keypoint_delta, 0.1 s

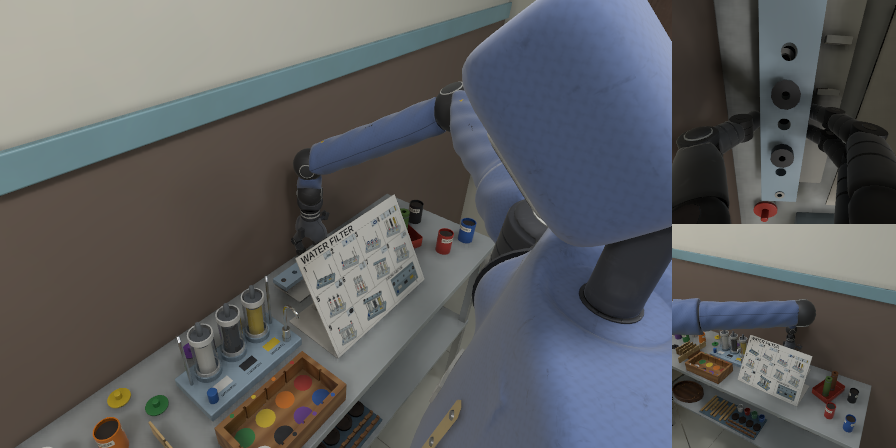R -65 937 1096, 0 100 0, 76 0 -65, 55, tips 0 -39 176, 15 38 178, -15 38 178. Base. Camera 1822, 1 58 81, 100 -2 0

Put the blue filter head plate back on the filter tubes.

R500500500512500490487500511t500520495i500484497m500485497 B500500500
